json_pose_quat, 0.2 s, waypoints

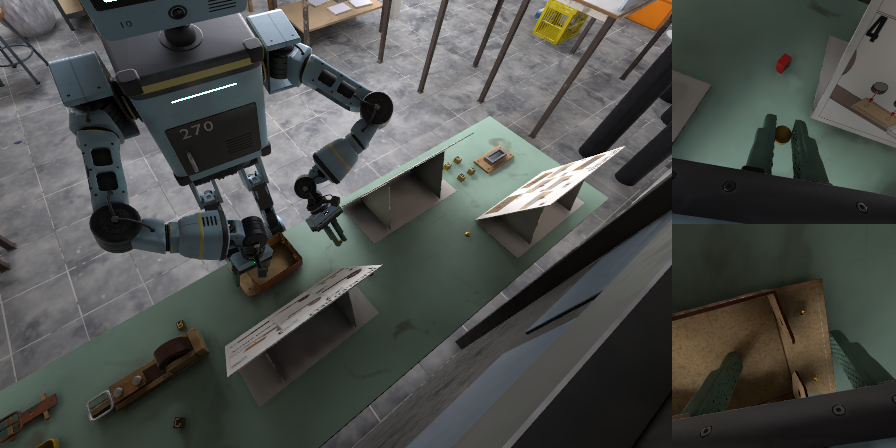R 427 -85 826, 5 -23 -97, 14 -96 24, 89. L 474 211 867, 73 19 -65, 26 -97 1, 17. Base. Camera 928 -102 1795, -46 30 -83, 50 86 3
{"right": {"position": [0.427, -0.085, 0.826], "rotation": [0.118, 0.990, 0.074, 0.015], "gripper": 0.089}, "left": {"position": [0.474, 0.211, 0.867], "rotation": [0.051, -0.901, -0.121, -0.414], "gripper": 0.017}, "base": [0.000, 0.000, 0.000]}

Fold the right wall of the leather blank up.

{"right": {"position": [0.424, -0.079, 0.821], "rotation": [0.164, 0.983, 0.073, 0.019], "gripper": 0.081}, "left": {"position": [0.475, 0.212, 0.867], "rotation": [0.051, -0.901, -0.121, -0.413], "gripper": 0.000}}
